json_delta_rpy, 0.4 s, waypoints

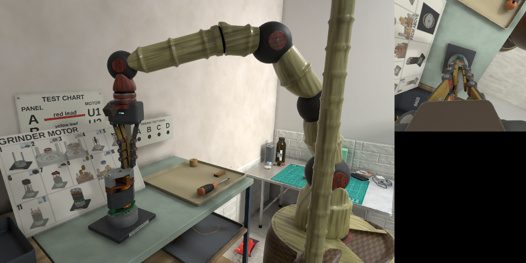R 420 479 189, 0 -1 -100, -79 -61 0, 8. Camera -244 781 440, 74 -64 -22, -65 -76 0

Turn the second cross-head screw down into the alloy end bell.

{"arm": {"position": {"x": -6.0, "y": 0.0, "z": -1.8}, "rotation": {"roll": 0.0, "pitch": -0.1, "yaw": -56.6}, "grip": 0.00}}
